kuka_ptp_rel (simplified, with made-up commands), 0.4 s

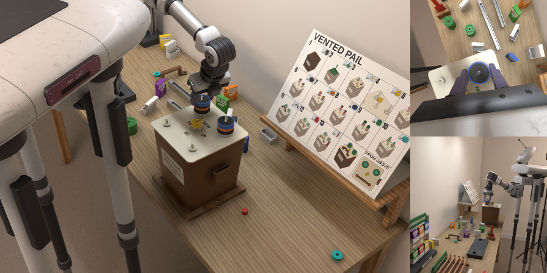R joints -22 115 86 136 73 99 10, 503 -169 292, 22 35 -91, 85 -53 0, 48. Torso joints 681. Base. Camera -485 -723 1117, 66 36 -65, 49 -87 1

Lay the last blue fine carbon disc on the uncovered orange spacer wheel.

PTP_REL {A1 0.18, A2 -0.26, A3 0.70, A4 0.18, A5 0.60, A6 -0.31, A7 -0.24}
GRIP(59.7)
